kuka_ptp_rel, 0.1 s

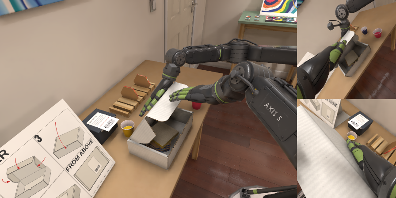R joints 83 17 -76 58 88 -71 34, 602 -18 101, -40 31 -86, 91 27 -32, 29, tips 56 104 74, 27 144 97, 4 153 102, -18 144 97, -40 123 85. L joints 114 48 -98 116 84 -57 38, 468 95 215, 7 -5 -100, -80 60 -9, 29, tips 55 -104 74, 26 -143 97, 4 -153 102, -18 -145 97, -40 -123 85. Torso joints 389. Base. Camera 473 565 614, 26 -76 -60, -96 -29 -5

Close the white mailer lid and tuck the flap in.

R: PTP_REL {A1 -0.30, A2 0.80, A3 -0.44, A4 2.05, A5 -1.51, A6 1.32, A7 1.01}
L: PTP_REL {A1 -0.34, A2 0.46, A3 -0.18, A4 1.13, A5 -0.95, A6 0.16, A7 0.88}
